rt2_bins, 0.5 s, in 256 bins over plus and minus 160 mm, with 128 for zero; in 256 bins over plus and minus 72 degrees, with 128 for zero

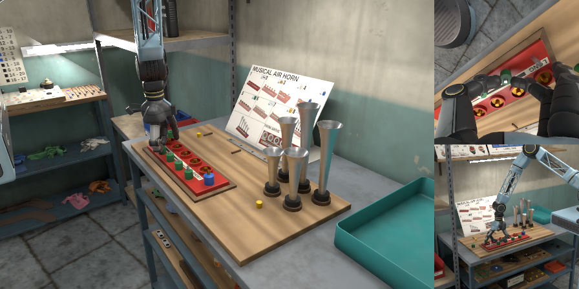R 573 358 63, 2 2 -100, 62 78 3, 16, tips 0 -22 158, 30 99 175, 0 17 160, -30 96 176. Base. Camera 211 -593 523, 48 77 -42, 84 -54 -4

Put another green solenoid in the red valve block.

0 132 133 141 128 128 127 219 128 122 130 128 131 127 128 137 131 128 132 126 128 128 128
